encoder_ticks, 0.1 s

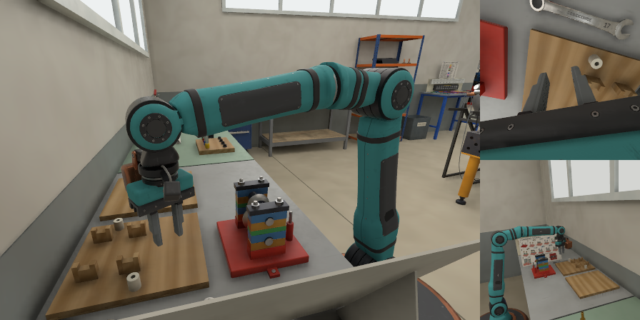R joints -10 6 92 0 83 72, 706 113 977, 0 -1 -100, 88 47 -1, 34. Base. Camera 667 551 1282, -23 -91 -34, -97 25 -1
1934,2111,3090,2044,2992,2867,34,0,0,2048

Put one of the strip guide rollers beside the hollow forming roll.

1939,2170,3054,2046,2963,2697,34,0,0,2048
